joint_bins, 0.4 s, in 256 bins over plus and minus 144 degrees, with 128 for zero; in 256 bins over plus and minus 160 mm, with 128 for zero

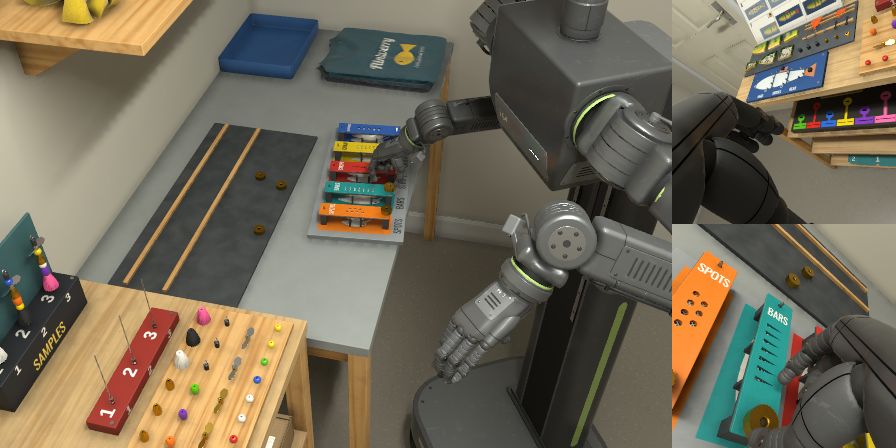R joints -46 9 11 139 -10 -64 43, 249 -319 903, 1 1 -100, 78 -62 0, 24, tips 13 14 104, 13 65 106, 6 36 62, -8 34 55, -18 32 49. L joints 116 104 -101 136 -109 77 -137, 379 390 1194, 0 0 -100, -99 -17 0, 81, tips 13 10 103, 18 -89 104, 3 -90 105, -11 -90 102, -24 -88 86. Torso joints 861. Base. Camera 698 927 1963, -19 -72 -67, -96 27 -2

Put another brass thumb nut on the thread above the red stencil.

146 133 124 119 131 120 124 78 128 128 128 128 128 128 128 128 128 128 128 128 128 128 128 128 128 128 128 128 128 128 255 128 128 128 128 128 128 128 128 128 128 128 128 128 128 128 128 128 128 128
